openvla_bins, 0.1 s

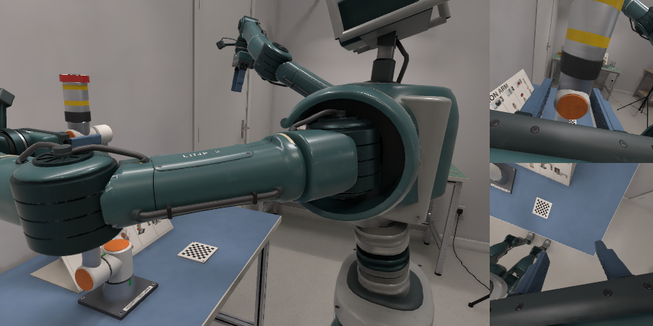R -30 -266 1083, -21 96 20, -22 -25 94, 70. L -337 -53 633, 38 -21 90, 92 14 -35, 58. Base. Camera 1348, 4 -97 -25

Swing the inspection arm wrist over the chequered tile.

128 128 128 128 128 128 161 128 128 128 128 128 128 66 128 128 128
